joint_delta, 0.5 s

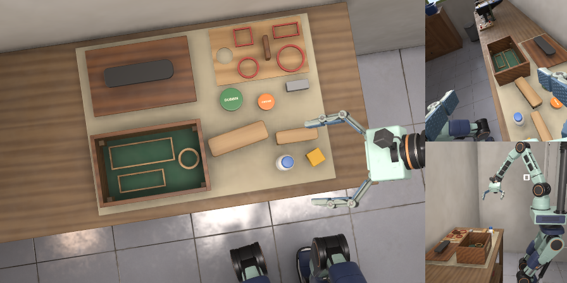R joints 38 24 2 115 48 82 40, 410 -18 320, 10 84 -53, 99 -15 -5, 138. Torso joints 382. Base. Camera 412 186 1406, 7 -3 -100, -22 -98 1

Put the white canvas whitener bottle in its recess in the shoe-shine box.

R499500500501500500500500 B523450500
